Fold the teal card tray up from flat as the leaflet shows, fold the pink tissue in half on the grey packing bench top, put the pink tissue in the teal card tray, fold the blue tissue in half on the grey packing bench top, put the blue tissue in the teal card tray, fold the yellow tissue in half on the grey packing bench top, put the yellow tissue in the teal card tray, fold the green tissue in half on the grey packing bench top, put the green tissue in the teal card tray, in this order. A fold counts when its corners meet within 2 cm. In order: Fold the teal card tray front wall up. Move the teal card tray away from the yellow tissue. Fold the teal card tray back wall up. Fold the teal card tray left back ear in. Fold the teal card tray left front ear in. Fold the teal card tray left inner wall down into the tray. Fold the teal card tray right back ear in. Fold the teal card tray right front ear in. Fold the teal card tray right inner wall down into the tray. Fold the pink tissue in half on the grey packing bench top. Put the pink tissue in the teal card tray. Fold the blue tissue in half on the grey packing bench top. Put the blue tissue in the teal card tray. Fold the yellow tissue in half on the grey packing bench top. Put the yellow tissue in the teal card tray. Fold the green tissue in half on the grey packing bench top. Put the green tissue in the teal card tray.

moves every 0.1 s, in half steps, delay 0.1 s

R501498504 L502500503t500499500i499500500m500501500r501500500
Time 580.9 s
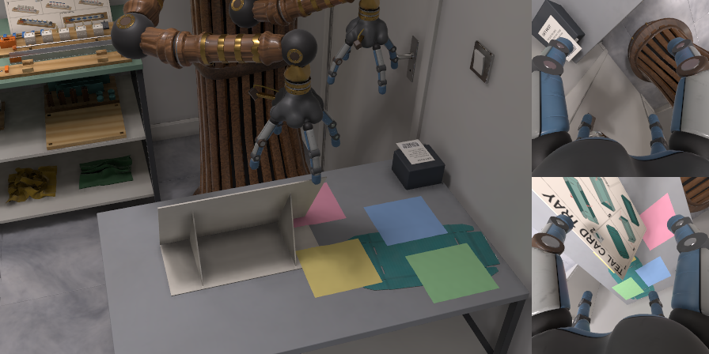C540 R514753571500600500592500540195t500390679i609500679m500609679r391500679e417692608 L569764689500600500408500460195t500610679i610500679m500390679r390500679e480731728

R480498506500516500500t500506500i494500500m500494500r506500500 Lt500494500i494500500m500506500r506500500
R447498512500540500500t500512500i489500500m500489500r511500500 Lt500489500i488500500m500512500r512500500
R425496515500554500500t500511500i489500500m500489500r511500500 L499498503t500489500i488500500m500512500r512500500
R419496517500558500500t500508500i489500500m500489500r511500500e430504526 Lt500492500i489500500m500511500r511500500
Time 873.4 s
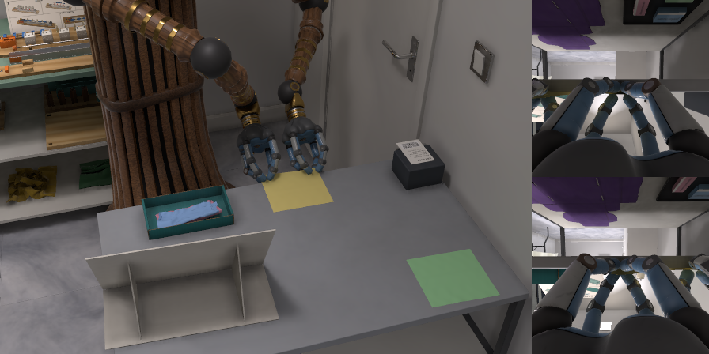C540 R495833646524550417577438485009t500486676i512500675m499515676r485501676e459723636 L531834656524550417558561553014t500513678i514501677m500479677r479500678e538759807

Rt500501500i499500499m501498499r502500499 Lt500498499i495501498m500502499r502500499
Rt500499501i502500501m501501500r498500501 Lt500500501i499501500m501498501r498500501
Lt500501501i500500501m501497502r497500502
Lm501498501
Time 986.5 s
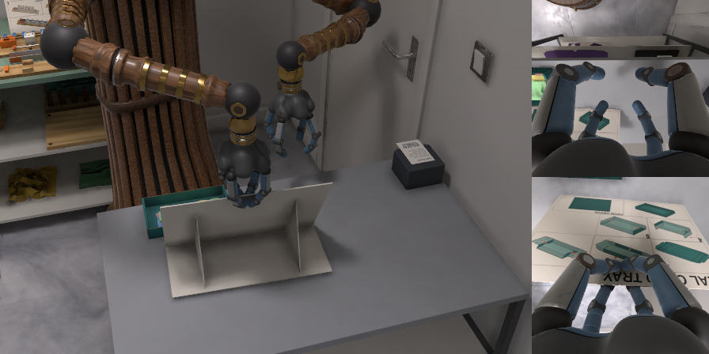C540 R483772551500600503588502452010t500488673i514501676m496517679r484503679e384682578 L515800644502600492549506587080t500550679i550500679m500450679r450500679e572735736

Rt500483505i515499503m503518500r481498500
Ri513499503m504518500r486498501
R498498501t500493502m504512499r494499500
Rm504507500r500499501
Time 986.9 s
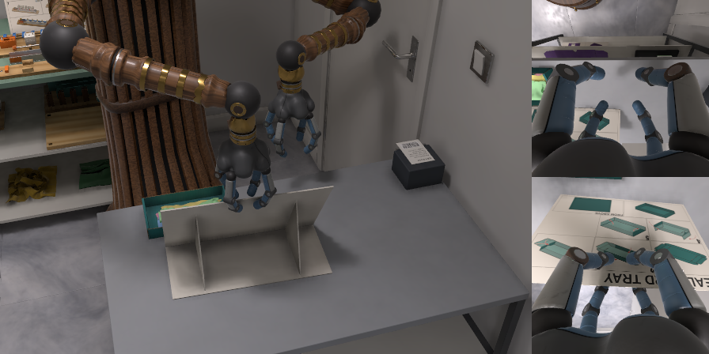C540 R483772551500600502587501452046t500470678i530500679m499536678r466501679e384682578 L514800644502600492549506587080t500550679i550500679m500450679r450500679e572735736

R498496501i502500500m501497501r502500500
R500482493497500499500t500499500m499494501
R504464481494500499500t500497501i503500500m498496501r498500500
R507446471t500497500m499498500r498500500
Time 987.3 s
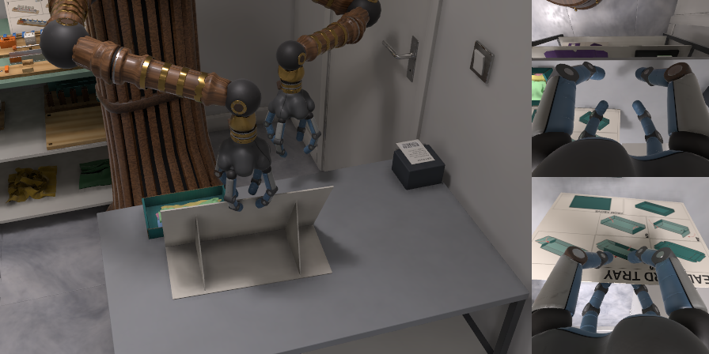C540 R483769549500600501588501452048t500468679i532500679m501536679r467500679e384681578 L515800644502600492549506587080t500550679i550500679m500450679r450500679e572735736

R507434468e526474509
R493428493t500494500i507500500m500505500r494500500
R475428527t500489500i512500500m500511500r489500500
R458442555t500486500i514500500m500514500r486500500
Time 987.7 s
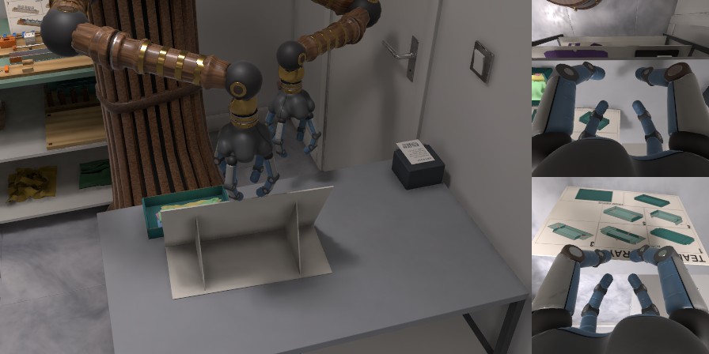C540 R484757545500600500588500452052t500464679i535500679m500536679r464500679e385675580 L515800644502600492549506587080t500550679i550500679m500450679r450500679e572735736

R449462574e444464500
R445478582e442468501
R444486585e443474502
R445490586e446480503
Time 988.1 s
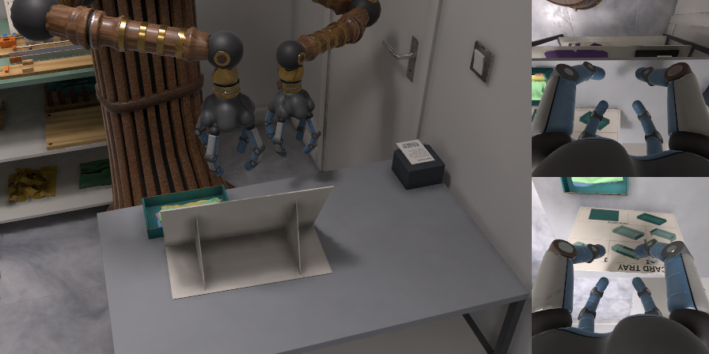C540 R475748559500600499587499452079t500451679i549500679m500549679r451500679e372665580 L514800645502600492549506587080t500550679i550500679m500450679r450500679e572735736

R445492586e450480505
R448496577e457484505
R456498567e469490504
R469498550
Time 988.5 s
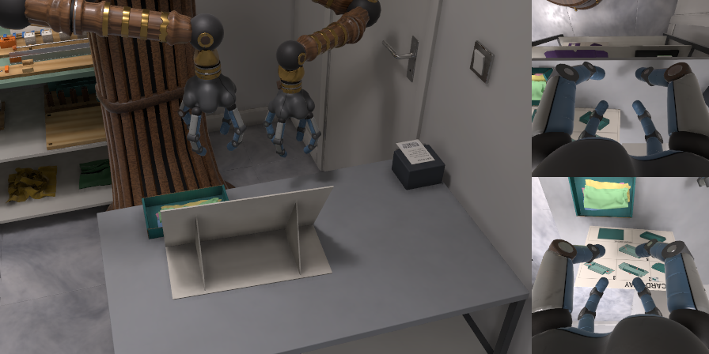C540 R462747579501600499587499452080t500450679i549500679m500550679r451500679e360659581 L514800645502600492549506587080t500550679i550500679m500450679r450500679e572735736

R478500535
R486500519
hold
hold
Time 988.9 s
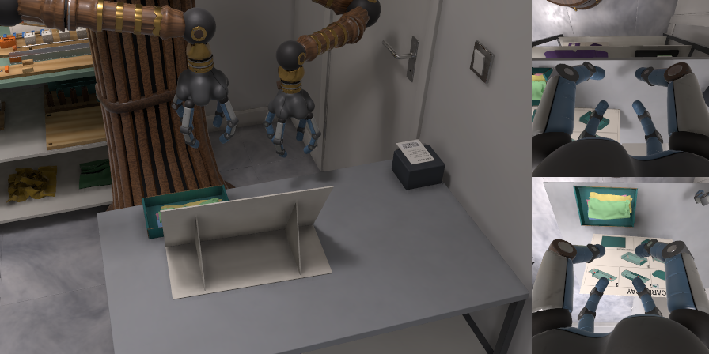C540 R458747585500600499588499452080t500450679i549500679m500550679r451500679e355658582 L514800644502600492549506587080t500550679i550500679m500450679r450500679e572735736

hold
hold
hold
hold
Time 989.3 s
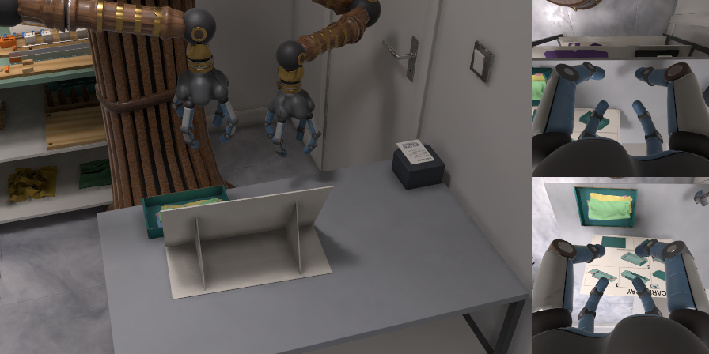C540 R458747585500600500588500452080t500450679i549500679m500550679r451500679e355658582 L514800644502600492549506587080t500550679i550500679m500450679r450500679e572735736

hold
hold
hold
hold
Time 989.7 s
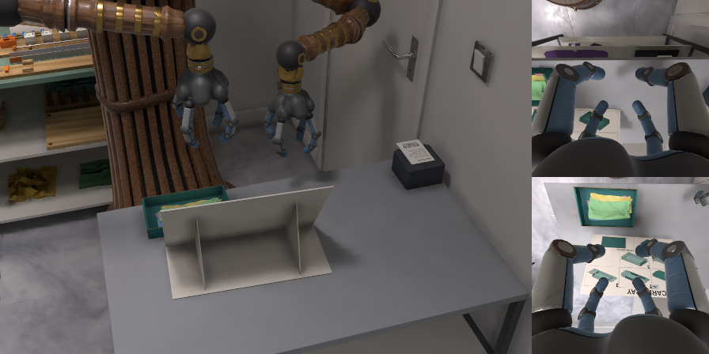C540 R458747585500600500588500452080t500450679i549500679m500550679r451500679e355658582 L514800644502600492549506587080t500550679i550500679m500450679r450500679e572735736

done
